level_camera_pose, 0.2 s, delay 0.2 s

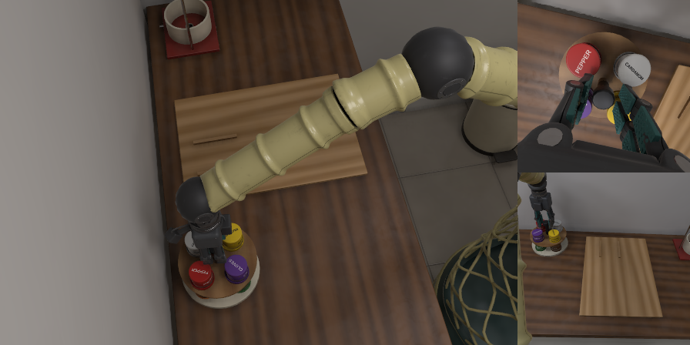R -159 1193 498, 0 100 1, -7 -1 100, 43. Base. Camera 1341, -4 87 50, 100 5 0
R460798375500600501493499600043 B500500500

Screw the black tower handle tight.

R460798374500600501418500558043
